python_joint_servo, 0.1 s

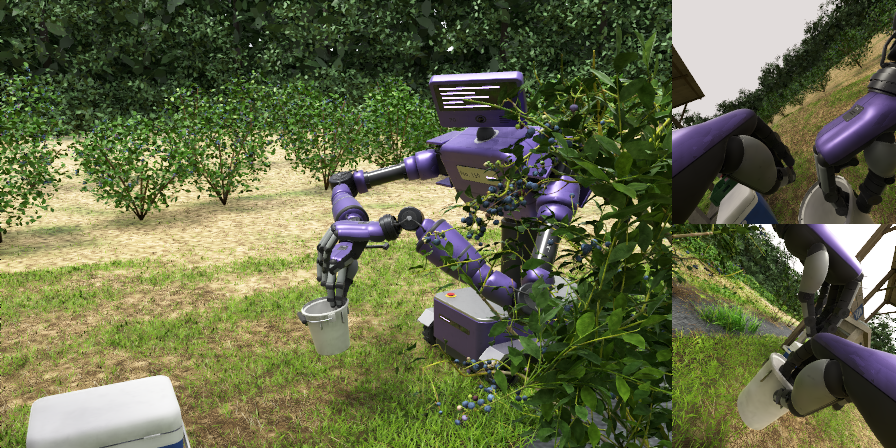R joints 103 33 -100 108 16 -35 68, 867 25 387, 29 27 -92, 66 64 39, 1, tips 27 74 216, 41 107 218, 11 95 220, -17 75 98, -39 73 89. L joints 63 25 -32 116 29 -60 16, 922 90 546, 44 -28 -86, -72 47 -52, 1, tips 25 -67 218, 37 -96 220, 7 -91 218, -22 -89 213, -48 -93 192. Torso joints 10. Camera 1690 1981 1123, -38 -90 -20, -92 39 -2
right.servo_j([1.804, 0.582, -1.738, 1.876, 0.279, -0.616, 1.192])
right.gripper.move(0.001)
right.move_thumb(0.027, 0.074, 0.216)
right.move_index(0.041, 0.107, 0.218)
right.move_middle(0.011, 0.095, 0.220)
right.move_ring(-0.017, 0.075, 0.098)
right.move_little(-0.039, 0.073, 0.089)
left.servo_j([1.091, 0.432, -0.563, 2.032, 0.499, -1.054, 0.275])
left.gripper.move(0.001)
left.move_thumb(0.025, -0.067, 0.218)
left.move_index(0.037, -0.096, 0.220)
left.move_middle(0.007, -0.091, 0.218)
left.move_ring(-0.022, -0.089, 0.213)
left.move_little(-0.048, -0.093, 0.192)
torso.move(0.010)

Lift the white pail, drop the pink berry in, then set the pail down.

right.servo_j([1.861, 0.613, -1.771, 1.881, 0.355, -0.534, 1.142])
right.gripper.move(0.000)
right.move_thumb(0.028, 0.096, 0.208)
right.move_index(0.040, 0.098, 0.216)
right.move_middle(0.009, 0.077, 0.211)
right.move_ring(-0.018, 0.075, 0.098)
right.move_little(-0.038, 0.073, 0.088)
left.servo_j([1.092, 0.432, -0.564, 2.032, 0.498, -1.056, 0.275])
left.gripper.move(0.000)
left.move_thumb(0.028, -0.075, 0.216)
left.move_index(0.036, -0.087, 0.217)
